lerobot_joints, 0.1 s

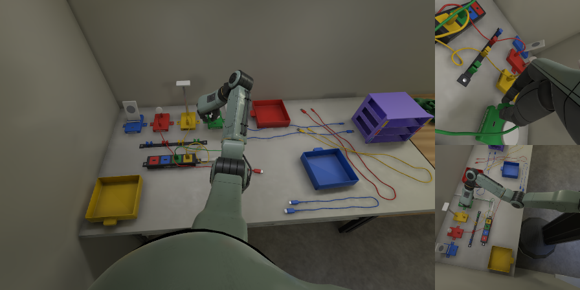R joints 26 47 63 39 -97 -92, 754 -183 67, 26 -9 -96, 33 94 0, 0, tips 16 42 149, 22 69 152, 8 53 78, -14 51 69. Torso joints 547. Base. Head -17 51. Camera 103 -22 720, 59 -18 -78, -29 -96 0
{"j1.pos": 25.7, "j2.pos": 46.9, "j3.pos": 63.2, "j4.pos": 38.9, "j5.pos": -97.1, "j6.pos": -92.3, "grip.pos": 0, "thumb_x.pos": 16.2, "thumb_y.pos": 42.0, "thumb_z.pos": 149.5, "index_x.pos": 21.8, "index_y.pos": 69.4, "index_z.pos": 151.8, "middle_x.pos": 8.5, "middle_y.pos": 53.4, "middle_z.pos": 77.6, "ring_x.pos": -13.7, "ring_y.pos": 51.4, "ring_z.pos": 69.0, "t1.pos": 546.5, "forward.pos": 0.0, "left.pos": 0.0, "turn_left.pos": 0.0, "pan.pos": -17.1, "tilt.pos": 51.5}

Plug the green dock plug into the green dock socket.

{"j1.pos": 25.7, "j2.pos": 46.6, "j3.pos": 63.7, "j4.pos": 39.0, "j5.pos": -96.9, "j6.pos": -92.5, "grip.pos": 0, "thumb_x.pos": 19.4, "thumb_y.pos": 52.7, "thumb_z.pos": 146.6, "index_x.pos": 23.3, "index_y.pos": 58.2, "index_z.pos": 148.6, "middle_x.pos": 8.5, "middle_y.pos": 53.4, "middle_z.pos": 77.8, "ring_x.pos": -13.7, "ring_y.pos": 51.4, "ring_z.pos": 69.1, "t1.pos": 546.5, "forward.pos": 0.0, "left.pos": 0.0, "turn_left.pos": 0.0, "pan.pos": -16.9, "tilt.pos": 51.5}
